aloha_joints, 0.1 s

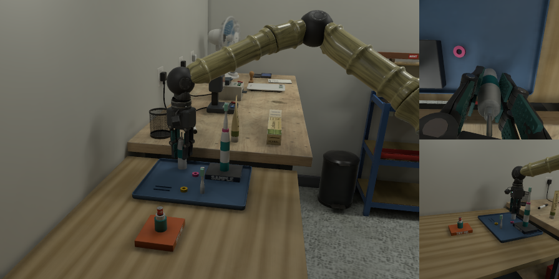R joints 136 46 28 87 -57 -69 -41, 796 -472 65, 0 0 -100, 86 -51 0, 26. Torso joints 505. Camera 793 611 514, -7 -93 -35, -100 8 1
[2.370, 0.805, 0.488, 1.526, -0.991, -1.213, -0.723, 0.23, 0.505]

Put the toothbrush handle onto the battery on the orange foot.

[2.395, 0.799, 0.496, 1.519, -0.978, -1.246, -0.768, 0.18, 0.505]
